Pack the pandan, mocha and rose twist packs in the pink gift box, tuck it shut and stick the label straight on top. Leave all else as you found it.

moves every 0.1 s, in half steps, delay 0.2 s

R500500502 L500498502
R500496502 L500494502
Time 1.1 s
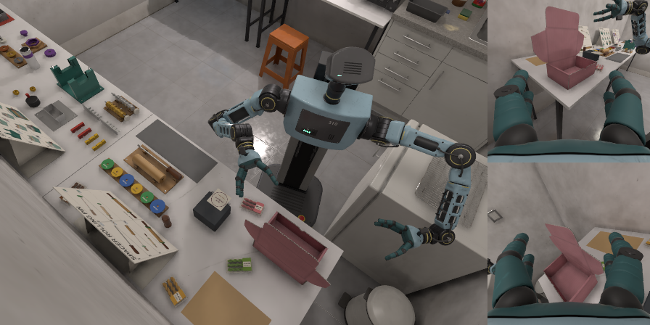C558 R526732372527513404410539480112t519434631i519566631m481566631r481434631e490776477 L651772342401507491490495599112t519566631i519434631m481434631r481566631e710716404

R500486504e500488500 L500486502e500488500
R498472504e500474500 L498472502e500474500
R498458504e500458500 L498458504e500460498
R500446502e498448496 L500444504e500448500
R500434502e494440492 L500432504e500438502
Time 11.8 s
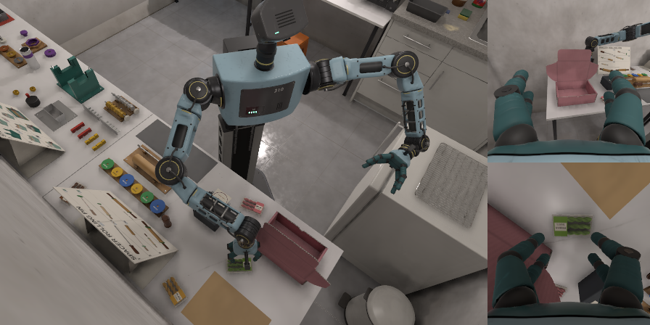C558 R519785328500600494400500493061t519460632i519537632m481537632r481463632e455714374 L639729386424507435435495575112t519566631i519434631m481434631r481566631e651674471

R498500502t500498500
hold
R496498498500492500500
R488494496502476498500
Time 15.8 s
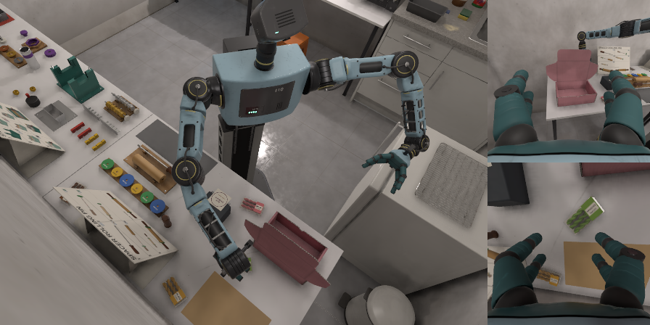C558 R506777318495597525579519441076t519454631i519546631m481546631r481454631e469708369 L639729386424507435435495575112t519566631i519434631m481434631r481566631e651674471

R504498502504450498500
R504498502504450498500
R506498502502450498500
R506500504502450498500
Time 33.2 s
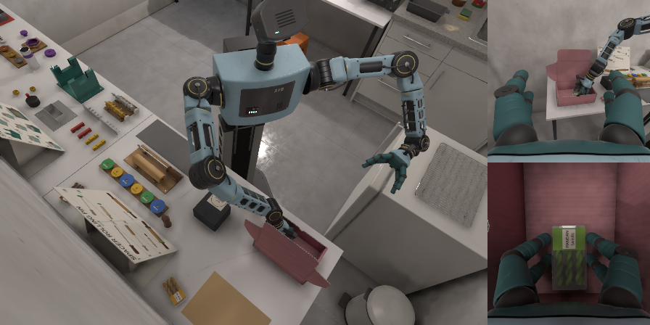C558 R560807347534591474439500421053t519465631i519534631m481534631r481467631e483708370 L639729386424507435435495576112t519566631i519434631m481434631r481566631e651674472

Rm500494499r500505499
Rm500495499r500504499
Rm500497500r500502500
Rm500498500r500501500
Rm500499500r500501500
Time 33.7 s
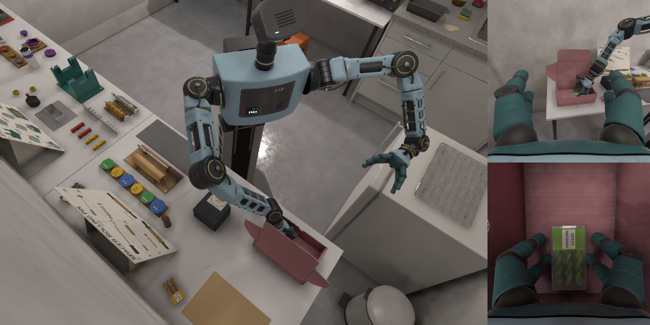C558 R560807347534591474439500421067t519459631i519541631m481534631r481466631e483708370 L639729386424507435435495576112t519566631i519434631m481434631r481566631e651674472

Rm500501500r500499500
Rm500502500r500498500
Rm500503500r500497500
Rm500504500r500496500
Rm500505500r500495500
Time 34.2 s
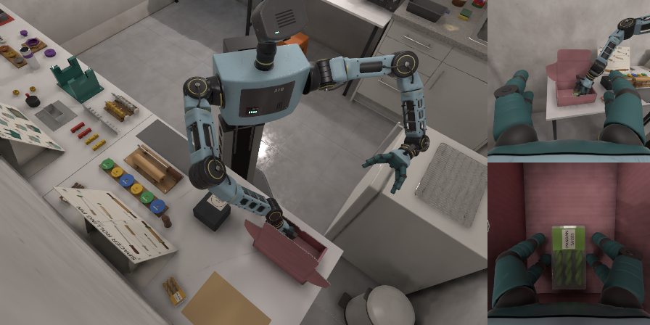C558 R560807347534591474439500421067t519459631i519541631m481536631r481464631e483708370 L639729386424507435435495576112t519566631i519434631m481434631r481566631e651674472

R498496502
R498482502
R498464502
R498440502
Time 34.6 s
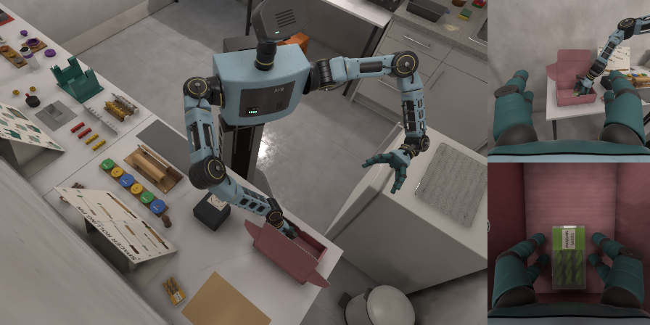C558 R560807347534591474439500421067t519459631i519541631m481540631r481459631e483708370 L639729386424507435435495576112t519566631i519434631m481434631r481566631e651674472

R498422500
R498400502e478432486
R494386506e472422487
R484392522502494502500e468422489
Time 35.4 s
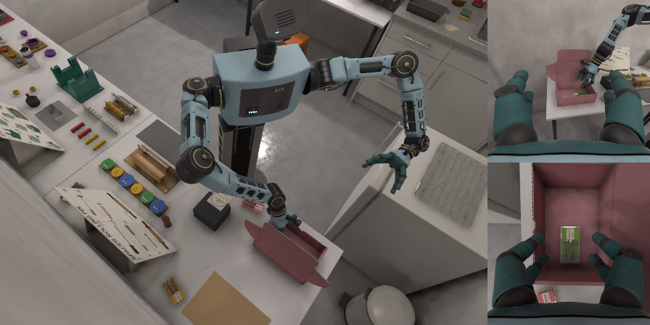C558 R558781351534591475442499419067t519459631i519541631m481541631r481459631e475691367 L639729386424507435435495576112t519566631i519434631m481434631r481566631e651674472

R418512610504478508500
R416518612504480506500
R414522612506482506500e436528511
R414524614506484504500e428542514
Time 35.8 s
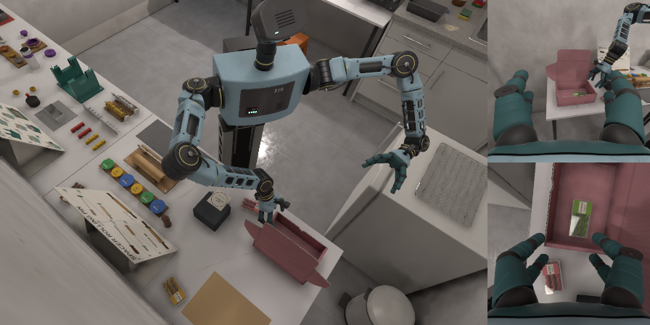C558 R546780368533592480452498412067t519459631i519541631m481541631r481459631e466687367 L639729387424507435435495576112t519566631i519434631m481434631r481566631e651674472

R416522610506484504500e422552520
R438516583
hold
R486502520
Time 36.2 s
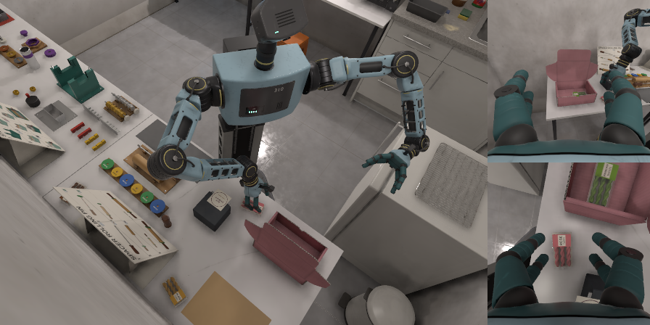C558 R532784385532594486461500408067t519459631i519541631m481541631r481459631e454693369 L639729387424507435435495576112t519566631i519434631m481434631r481566631e651674471

hold
hold
hold
hold
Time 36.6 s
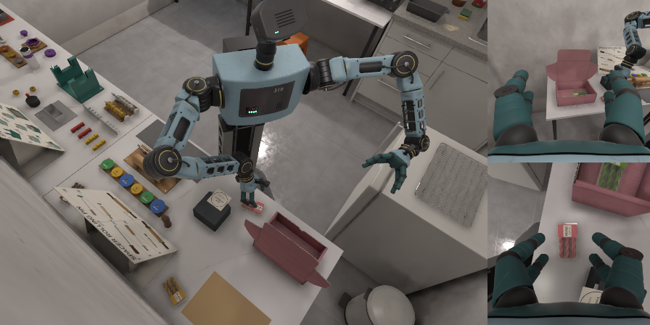C558 R530785389532594487462500407067t519459631i519541631m481541631r481459631e450696370 L639729386424507435435495576112t519566631i519434631m481434631r481566631e651674471

hold
R496500500
hold
hold
R496500502
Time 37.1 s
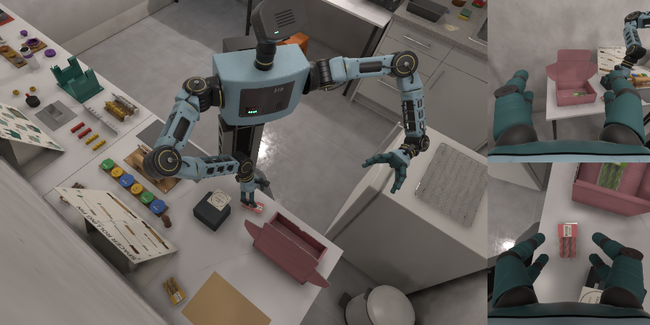C558 R529785389532594487462500407067t519459631i519541631m481541631r481459631e450696370 L639729387424507435435495576112t519566631i519434631m481434631r481566631e651674472

hold
hold
hold
R502530502t500495500i500505500m500505500r500495500
R508560502e510558506
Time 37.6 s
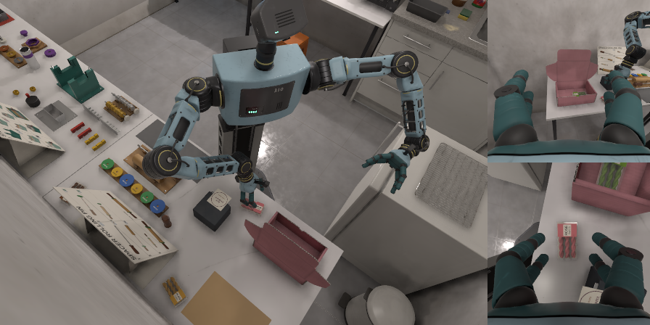C558 R529785389532594487462500407067t519459631i519541631m481541631r481459631e450696370 L639729387424507435435495576112t519566631i519434631m481434631r481566631e651674472

R510580504500498500500i500504500e516572508
R510584504t500499500
R508578502
R508568502
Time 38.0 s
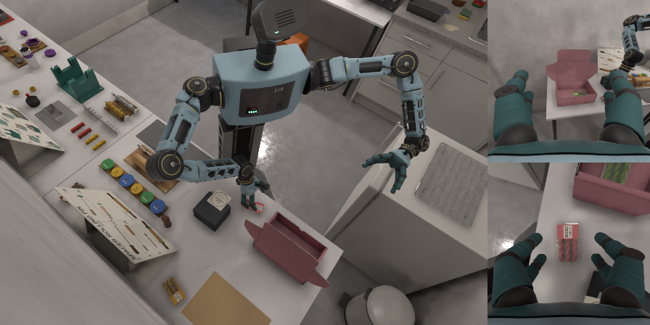C558 R530792389532594487463500407075t519454631i519545631m481545631r481455631e452702371 L639729387424507435435495575112t519566631i519434631m481434631r481566631e651674472

R506558500
R506548500
R502532500
R500518500
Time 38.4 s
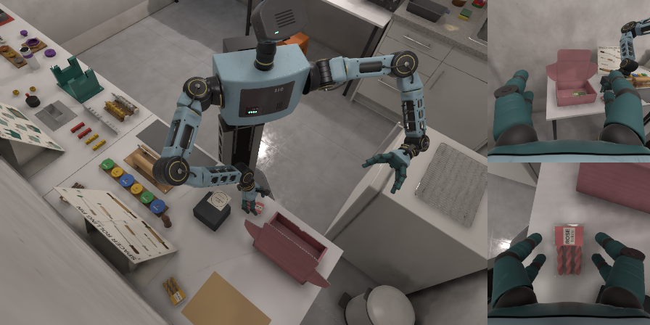C558 R532804389532594488463500407076t519454631i519546631m481546631r481454631e455711372 L639729386424507435435495575112t519566631i519434631m481434631r481566631e651674472

hold
hold
hold
hold
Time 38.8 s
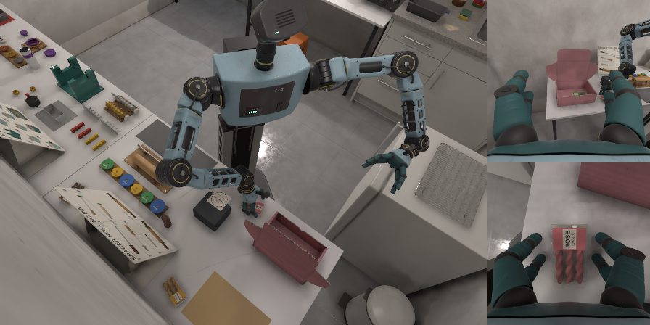C558 R533808389532594487463500407076t519454631i519546631m481546631r481454631e456713373 L639729386424507435435495575112t519566631i519434631m481434631r481566631e651674472

Rt500512500i500489500m500488500r500512500
hold
Rt500511500i500489500m500488500r500512500
Rt500502500i500496500m500496500r500504500
Rt500507499i500490499m500490499r500510499
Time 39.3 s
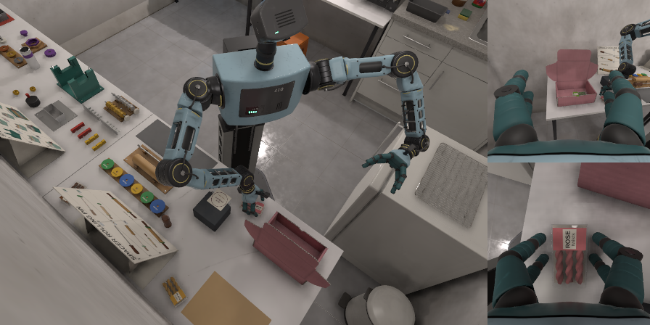C558 R533808389532594487463500407060t519463631i519539631m481538631r481462631e456714373 L639729387424507435435495575112t519566631i519434631m481434631r481566631e651674472

Rt500511498i500483497m500482497r500517497
Rt500513498i500481496m500479496r500521496
Rt500505499i500490498m500485497r500515497
R496488502t500499500i500498499m500490498r500510498
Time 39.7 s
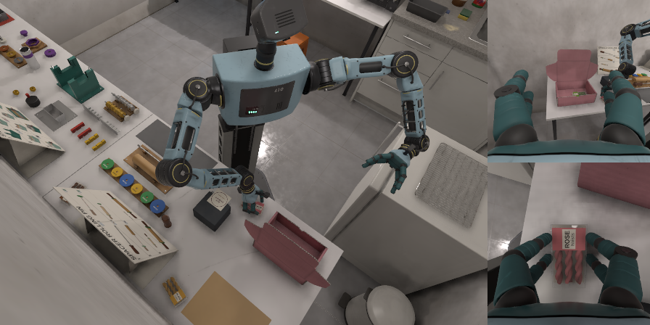C558 R533808389532594487463500407043t519471630i519530631m481534631r481466631e456713373 L639729387424507435435495576112t519566631i519434631m481434631r481566631e651674472

R496464502t500497500i500502500m500493499r500507499
R492434504t500496500i500504500m500496499r500505499
R486406506t500496501i500506501m500497500r500504500e474440489
R486392504t500497501m500498500r500503500
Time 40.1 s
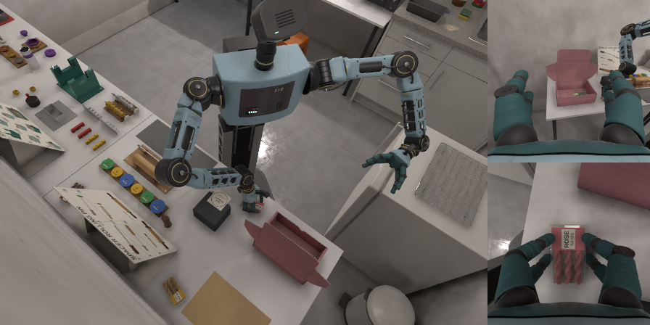C558 R532807389532594487463500407037t519473630i519526630m481533631r481465631e456712372 L639729386424507435435495576112t519566631i519434631m481434631r481566631e651674472

R490388496500502500500t500498501
R511402474500506502500m500497500r500504500
R537426445502508502500m500496500r500505500
R562450419502512502500
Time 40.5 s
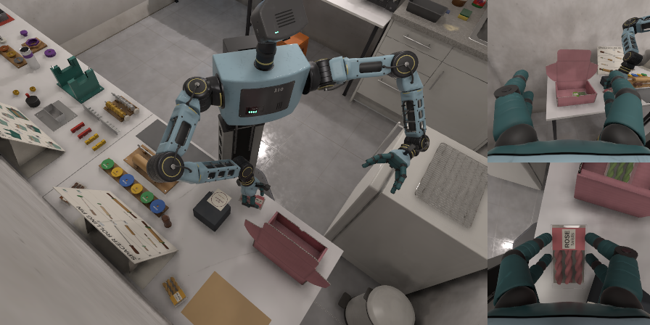C558 R531791389532594487463500407047t519468631i519531631m481534631r481465631e451703371 L639729387424507435435495576112t519566631i519434631m481434631r481566631e651674472

R578466404502516502500m500495499r500505499e566468479
R586476396500518500500r500506499
R588482394500520500500m500494499
R586486394498520498500
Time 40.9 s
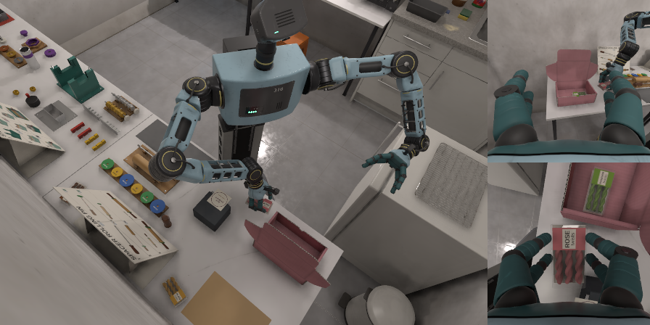C558 R537781380530594486458500409048t519468631i519532631m481535631r481466631e456696369 L639729387424507435435495575112t519566631i519434631m481434631r481566631e651674472

R582492392498522498500m500493499r500506499
R580494390496520498500r500507499
R578494388496520496500m500492499
R562494405496516496500
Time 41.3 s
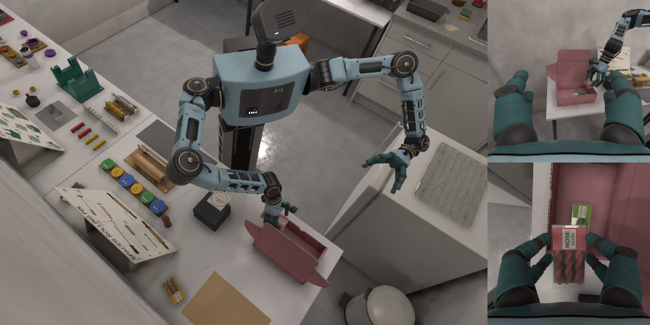C558 R552779363528595484449500414048t519468631i519532631m481535631r481466631e468695367 L639729386424507435435495575112t519566631i519434631m481434631r481566631e651674472

R537494441m500491499r500508499
hold
Rr500509499
Rm500490499
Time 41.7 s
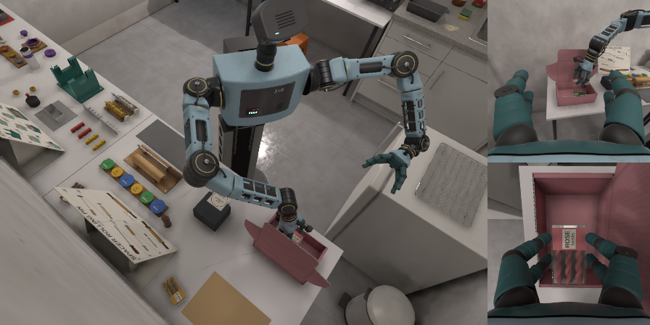C558 R564778346527594480440500420048t519468631i519532631m481534631r481466631e479697367 L639729386424507435435495575112t519566631i519434631m481434631r481566631e651674472

hold
R498502500r500510499
R498530500m500490499
R496562502m500489499
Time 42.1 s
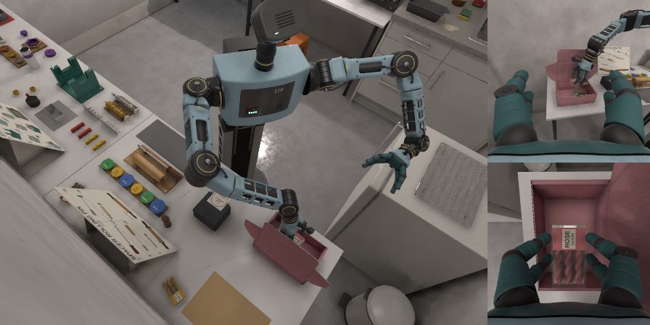C558 R565778344527594479439500421048t519468631i519532631m481534631r481466631e480698367 L639729387424507435435495576112t519566631i519434631m481434631r481566631e651674472

R494588502r500511499
R494594502500500500500
R496586502m500488498
R496572502r500512498
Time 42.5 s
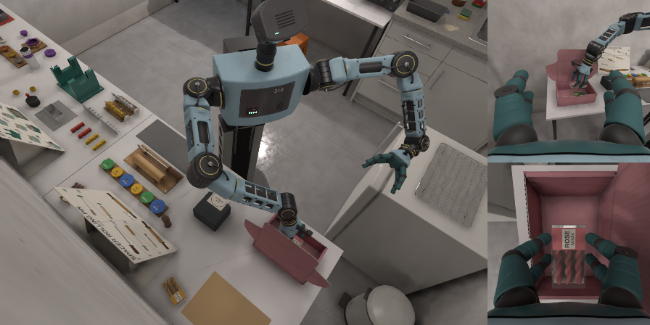C558 R565786343527594479439500421048t519468631i519532631m481534631r481466631e482702368 L639729386424507435435495575112t519566631i519434631m481434631r481566631e651674472

R496558502
R496550502r500513498
R496534502m500487498
R498518502
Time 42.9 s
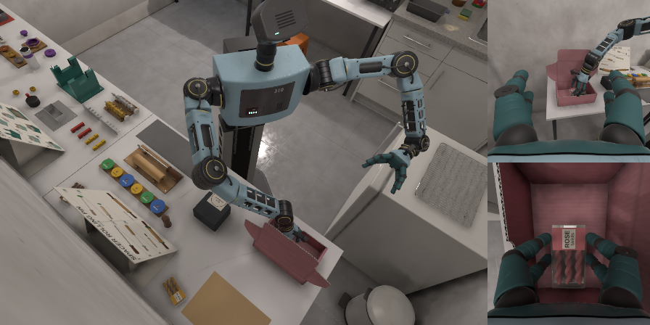C558 R565799343527594479439500421048t519468631i519532631m481534631r481466631e485709371 L639729386424507435435495575112t519566631i519434631m481434631r481566631e651674472

hold
Rr500514497
Rm500486497
hold
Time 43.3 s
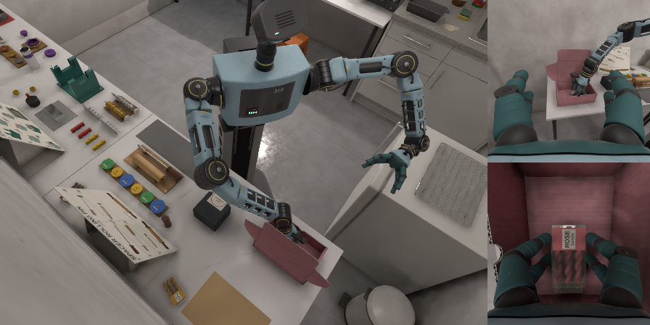C558 R565803343527594479439500421048t519468631i519532631m481534631r481466631e486712372 L639729386424507435435495575112t519566631i519434631m481434631r481566631e651674472

Rt500491500i500511500m500496499r500504499
Ri500513500m500497499r500503499
Ri500511500m500499499r500502499
Rt500497500i500503500m500499500r500501500
Rm500501500r500499500
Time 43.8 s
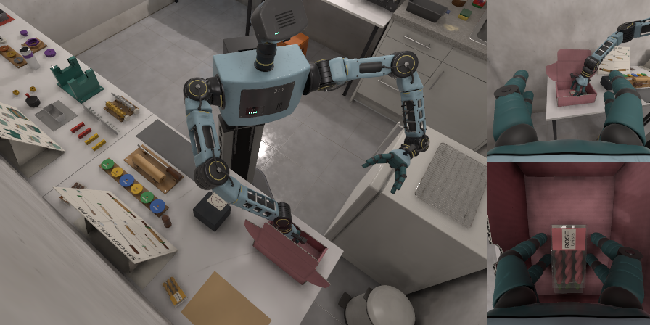C558 R565803343527594479439500421065t519460631i519541631m481535631r481466631e486712372 L639729386424507435435495575112t519566631i519434631m481434631r481566631e651674472

Rm500502500r500498500
Rm500502500r500497500
Rm500504500r500496500
R498492502m500505500r500495500 L494498500502502496500
R498474502 L486500494506508484500
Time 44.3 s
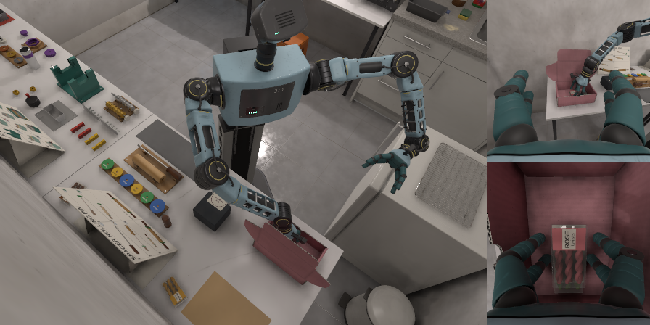C558 R565803343527594479439500421068t519459631i519542631m481537631r481463631e486712372 L639729386424507435435495576112t519566631i519434631m481434631r481566631e651674472

R496454502e492468490 L478500490511514472500
R496432502 L472502485513516464500
R496412502 L468502483513518460500
R494396508500502500500 L468502483513518460500
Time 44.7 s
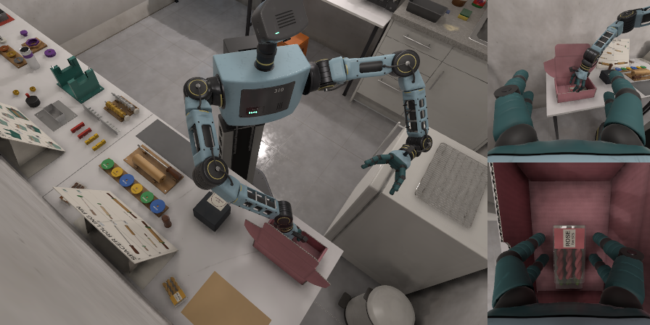C558 R565799344527594479439500421068t519459631i519542631m481541631r481459631e485710371 L637730385422517439438498578112t519566631i519434631m481434631r481566631e651671470

R486394524502506500500 L470502483515520460500
R471410555504512498500 L470502483515520460500
R452434583506520498500 L468502481515520460500
R436458603506526496500 L468502481515518460500
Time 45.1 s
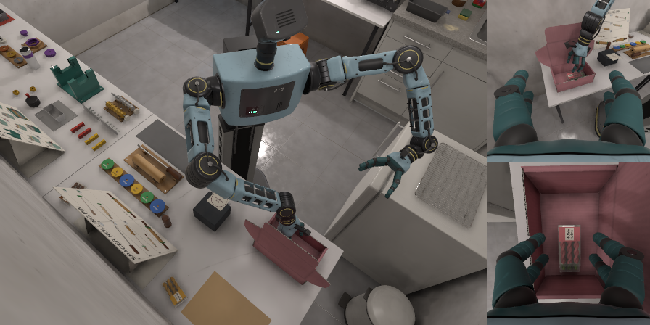C558 R564783345527594478437500422068t519459631i519542631m481541631r481459631e481701368 L633731382422538450447504585112t519566631i519434631m481434631r481566631e647662464

R420476608508532496500 L468502481515518460500e463454455
R406492604508536498500 L468504483515518460500e465462461
R394502592508538498500 L468504481515520460500e467468465
R382510572508538500500 L468504481513518460500e467470465
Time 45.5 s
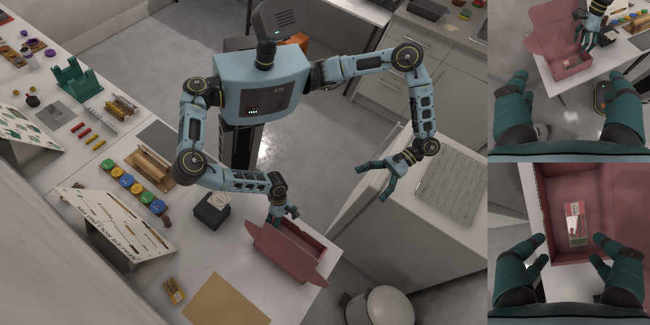C558 R554776361526594477427504432068t519459631i519542631m481541631r481459631e470695367 L628732379428558462458507590112t519566631i519434631m481434631r481566631e642654456

R373516551508536500500 L472502483513516464500e469474467
R365520529508534502500 L480500490509512476500
R360520511506530502500e383496542 L488498496504506486500
R360518495504528502500e385490552
